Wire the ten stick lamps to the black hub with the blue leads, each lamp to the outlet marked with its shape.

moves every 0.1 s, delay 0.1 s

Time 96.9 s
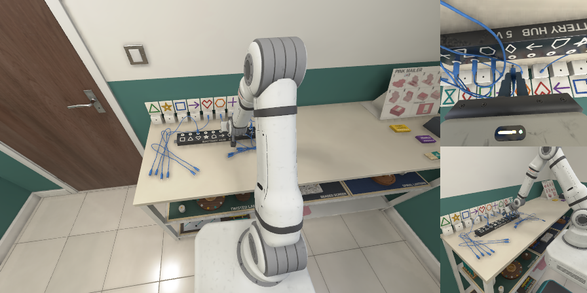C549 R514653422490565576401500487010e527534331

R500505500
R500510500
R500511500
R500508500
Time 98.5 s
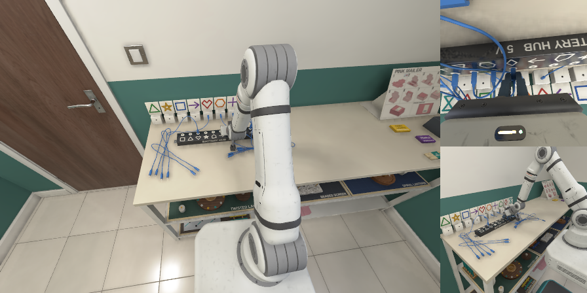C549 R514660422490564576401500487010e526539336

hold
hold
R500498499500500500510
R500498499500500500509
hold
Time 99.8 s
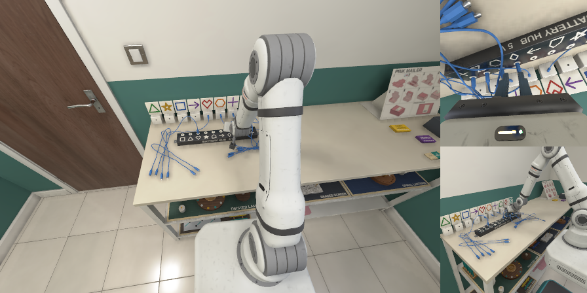C549 R520655414492572569403477513019e530531326

R526498478488527518500
R528499477488527517500
R529500476488527515500
R529500475489528514500
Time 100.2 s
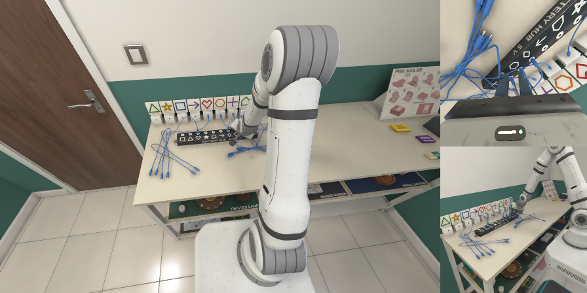C549 R530654405497581558423461551019e535527320

R530500474490529513500
R531500475490529513500
R532500474490529512500
R532500475491530511500
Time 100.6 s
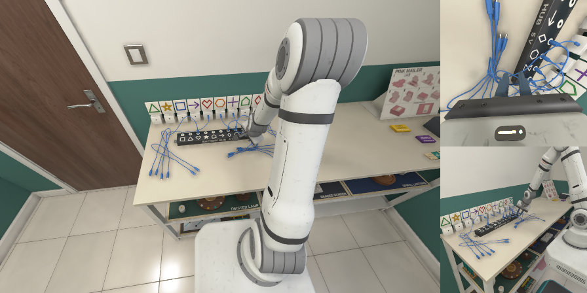C549 R542654395502589546458459581019e539524315

R532501474491530510500
R531501475491531509500
R530501475491531509500
R529501476492531508500
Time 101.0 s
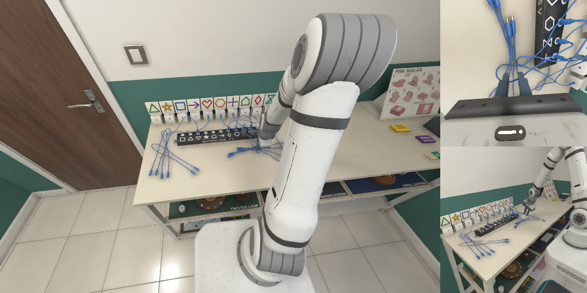C549 R554654385506594533501467594019e543523311

R529501476492531508500
R528501477492532507500
R527501478491532506500
R525501479491532505500
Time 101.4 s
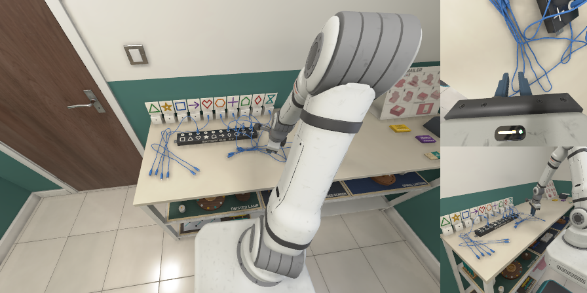C549 R564654376507598521539478589019e546522310

R524501480491532505500
R523502481491533504500
R521503482491533503500
R519504483491532503500
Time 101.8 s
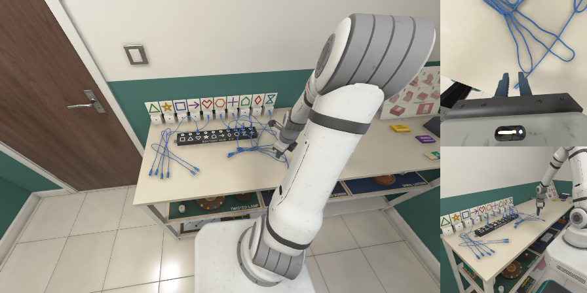C549 R574655368506600506576492565019e551523311

R518504485490532502500
R515506487489532501500
R512507490488532500500
R508511492488530499500
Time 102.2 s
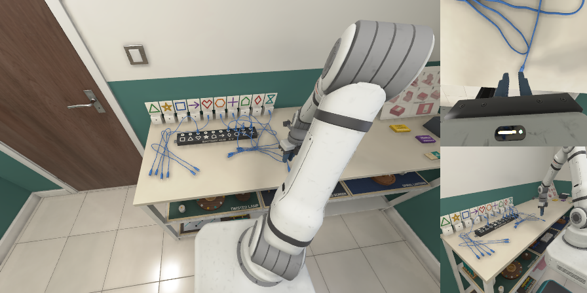C549 R582657362501599488598501520019e557527316

R506515495488526499500
R503515497491518499500
R501509499
R500502499499502499500
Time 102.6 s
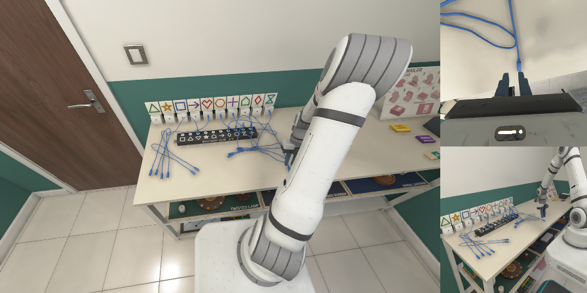C549 R584662360496597474599501488019e561532323

hold
hold
R504504500500499500500
R508508499500498500500
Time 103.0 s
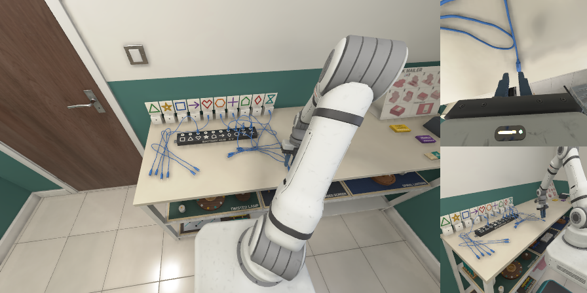C549 R584663360497596474599500488019e561532323

R509514499500498500500
R506517499500498500500
R503517499
R501513499
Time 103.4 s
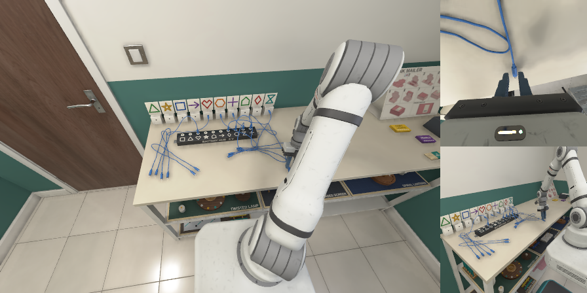C549 R587668359497596474600500490019e564536327

R500509500
R500506500
R500504500
R500503500501500500481
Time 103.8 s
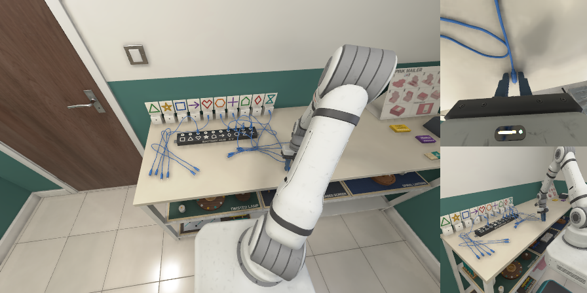C549 R587671359497596474600500490020e565537329

hold
R500503500500500500500
hold
hold
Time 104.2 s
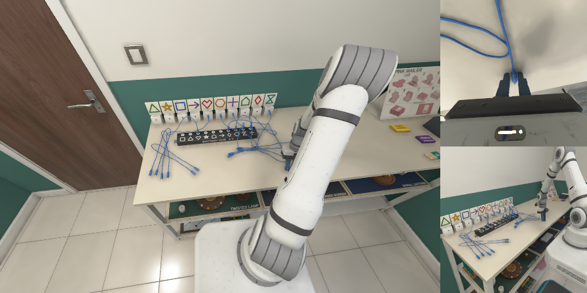C549 R587671359497597474600500491011e565537328

hold
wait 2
R501487500501498500500
R501471500503495500500
R500452501508488499500
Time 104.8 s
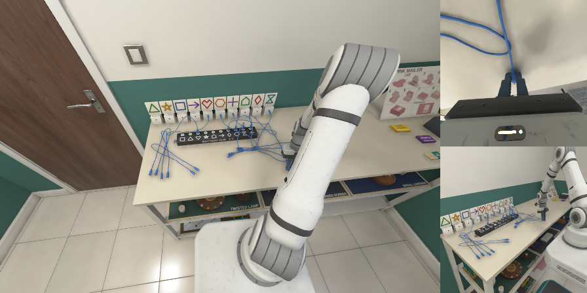C549 R587667359498597476600500494010e563534324

R499444503511482499500
R498443507512476499500
R497447510511472499500
R496454515510469498500
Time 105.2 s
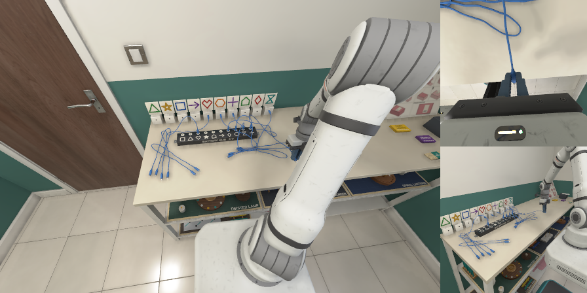C549 R586645362504600492597498524010e554522306

R495460520509468497500
R494467525508467497500
R493473528507466497500
R492478531505466497500
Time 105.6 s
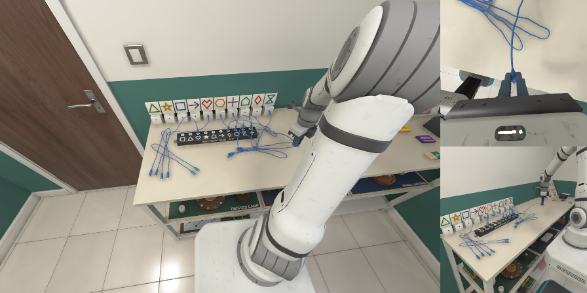C549 R584631371509599506576489564010e548518298

R491482534504466496500
R490486537503466496500
R490490539503466496500
R490493541503466495500
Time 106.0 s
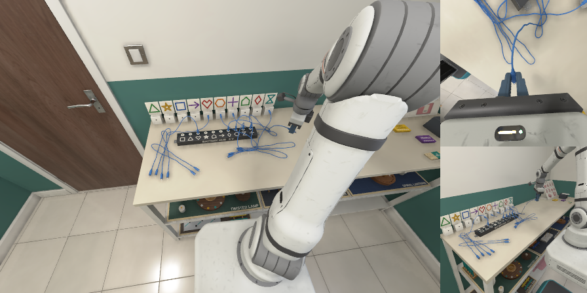C549 R580625386509598515538483591010e547519301

R489495542503466495500
R488498543502466495500
R488501543502467494500
R489504544502467494500
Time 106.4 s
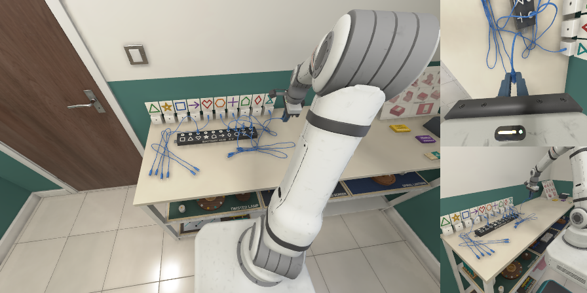C549 R576624403507597522491479597010e548523311

R489506544502467494500
R489509544502467494500
R489512543502467493500
R489516541501467492500
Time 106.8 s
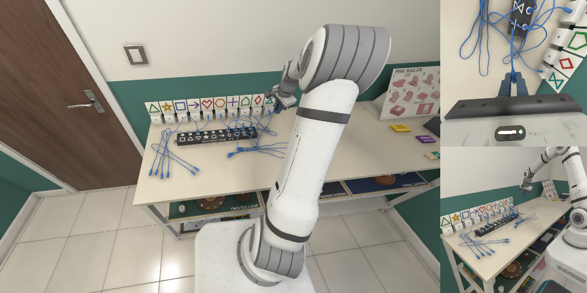C549 R571627420504596527447480582010e549529323

R489519540501467492500
R490524538501467493500
R491528535500467493500
R492534531500468493500
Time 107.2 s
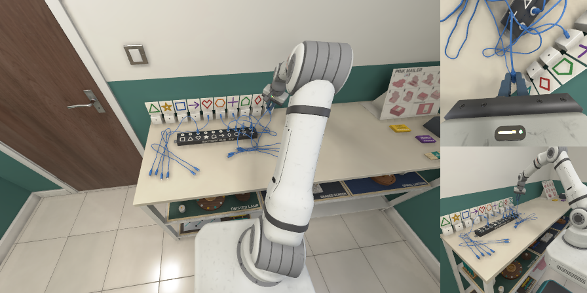C549 R567637436501596528414487550010e550539337

R493538529499468493500
R494543525499468493500
R495546522499469493500
R496544520499472495500
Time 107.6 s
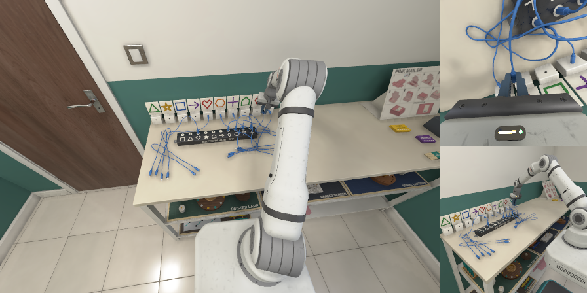C549 R564654446498597526400496508010e551553349

R496538520500477496500
R498523518500487497500
R498509514
R499499508
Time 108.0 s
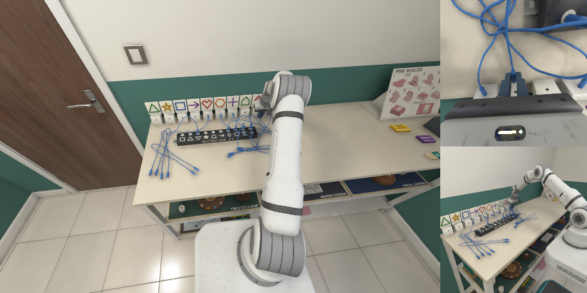C549 R563664453497597525401500487010e551564357

hold
hold
hold
hold
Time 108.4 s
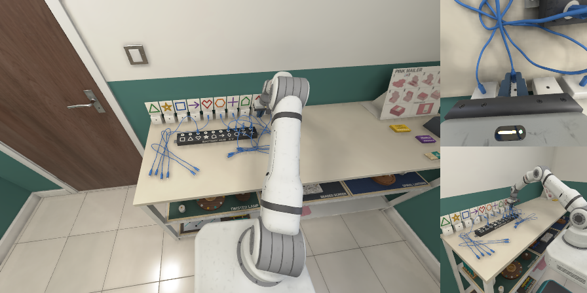C549 R563664454497597525401500487010e551565357

R499499507
R498499513
R498500514500499500500
R498500510
R499499507
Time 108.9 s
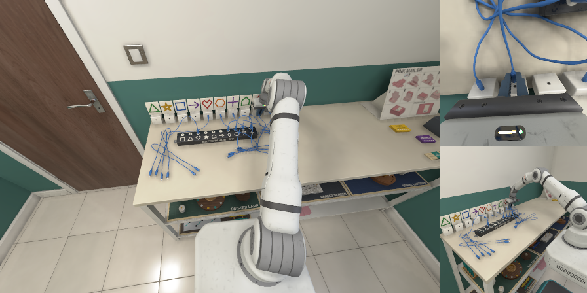C549 R563664458497597525401500487010e551569360

R499499506
R499500508501500500500
R499499509502500500500
R498499511
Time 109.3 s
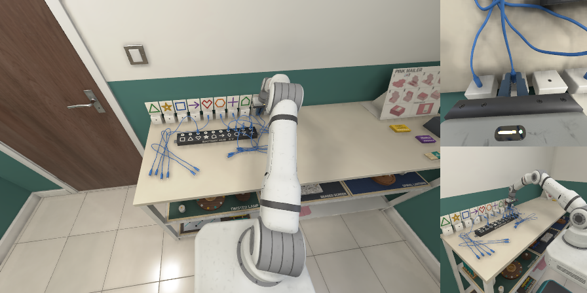C549 R562664461497597525401500486010e551571361

R498499513503500501500
R498499511
hold
hold
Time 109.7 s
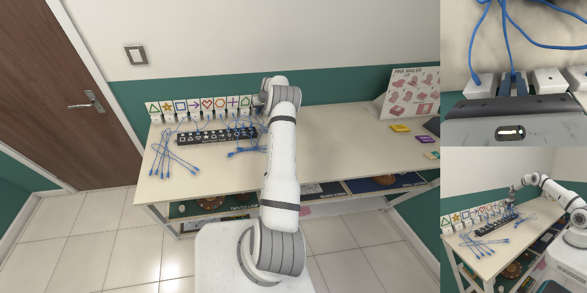C549 R562664463496597525401499486010e551574363

R499499504502501500500
R500499499501501499500
R500499497500500499500
hold
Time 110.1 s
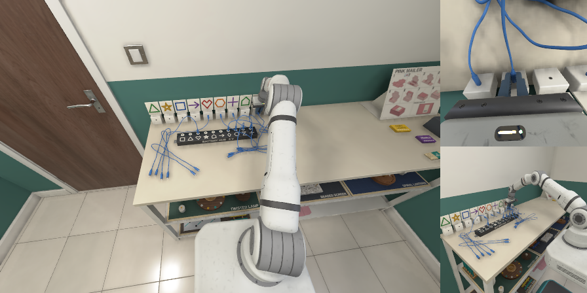C549 R562664462497597526401500487010e551572361

hold
R500499498499500501510
R500499498499500501509
hold
hold
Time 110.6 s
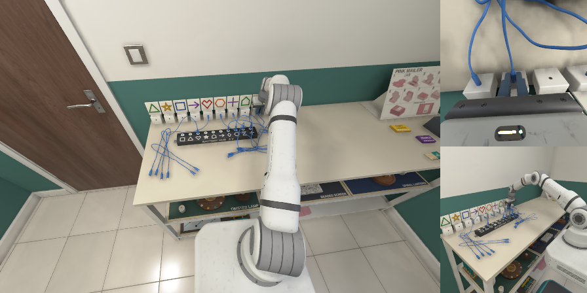C549 R562664462496597525401499487019e551572361

R500498499
R500486498499501500500
R499470495497504501500
R496457488493510504500
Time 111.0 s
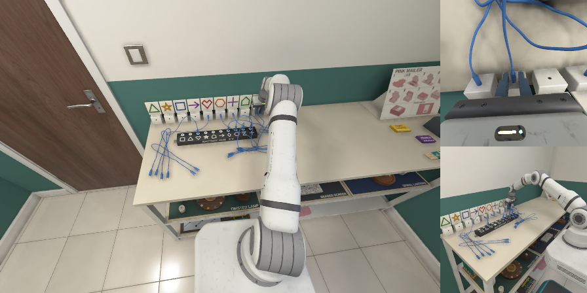C549 R562661461496597524401499488019e550570360

R491455478488516507500
R484461466484519508500
R478471456483520509500
R473481448484519508500
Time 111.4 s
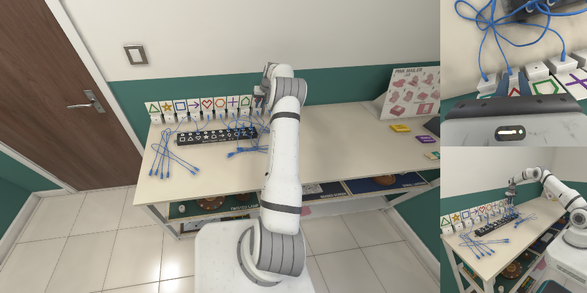C549 R557644451491599509401490510019e549561355

R471488444485518508500
R469493441485517508500
R469496441486517508500
R469499441486517507500
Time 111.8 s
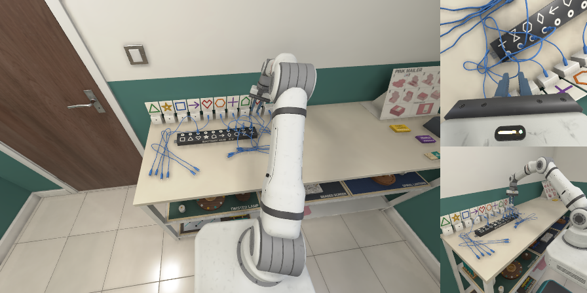C549 R546639429481598493408485537019e546547345

R469501440486517507500
R469504441485517508500
R470507442485517508500
R471513445484519508500
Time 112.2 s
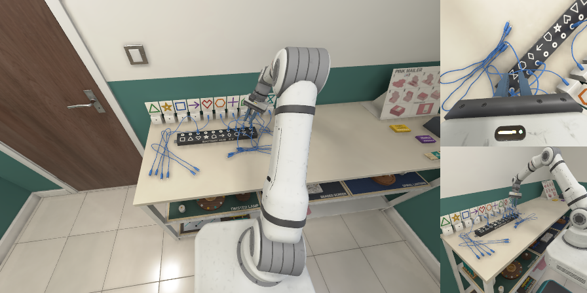C549 R535640409470594482419485557019e544540338

R472518448484520509500
R476529457483521509500
R481538468483520509500
R487543481486516507500
